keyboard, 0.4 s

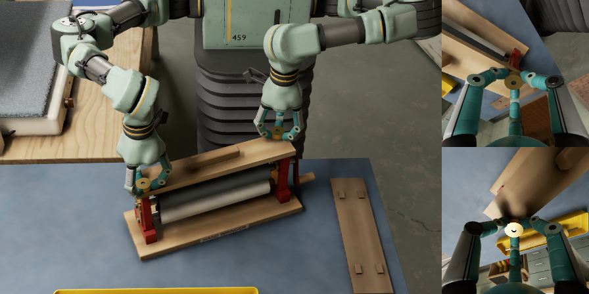R -151 954 905, -1 100 0, 58 1 -81, 24, tips 0 -21 146, 16 9 145, -19 10 145. L 137 955 1073, -1 100 0, 12 0 99, 24, tips 0 18 146, 20 -9 146, -16 -11 145. Base. Camera 1148, 0 68 73, 100 -1 0

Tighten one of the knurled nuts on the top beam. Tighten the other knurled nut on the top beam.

R> q8 z5 thumb 0 -20 8 index 22 12 12 middle -21 16 12 L> s1 q8 z5 thumb 0 21 10 index 24 -14 13 middle -23 -10 12
